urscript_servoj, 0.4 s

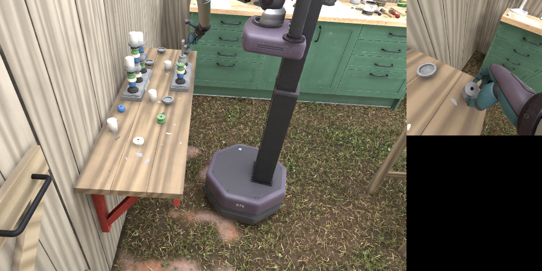R joints 17 88 -35 78 -25 -26 101, 551 -389 857, 39 13 -91, 31 -95 -1, 26, tips 15 18 124, 15 74 125, 6 43 74, -10 40 66, -21 39 60. Torso joints 890. Base. Camera 32 1362 1625, 16 -75 -64, -97 -25 6
servoj([0.2880, 1.5354, -0.6166, 1.3558, -0.4340, -0.4600, 1.7574])
rq_move(187)
set_thumb([0.015, 0.018, 0.124])
set_index([0.015, 0.074, 0.125])
set_middle([0.006, 0.043, 0.074])
set_ring([-0.010, 0.040, 0.066])
set_little([-0.021, 0.039, 0.060])
set_torso([0.890])
set_base([0.000, 0.000, 0.0000])

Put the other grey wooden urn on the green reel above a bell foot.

servoj([0.2869, 1.5356, -0.6173, 1.3565, -0.4327, -0.4606, 1.7574])
rq_move(233)
set_thumb([0.016, 0.029, 0.122])
set_index([0.017, 0.062, 0.124])
set_middle([0.006, 0.043, 0.071])
set_ring([-0.010, 0.040, 0.063])
set_little([-0.021, 0.039, 0.057])
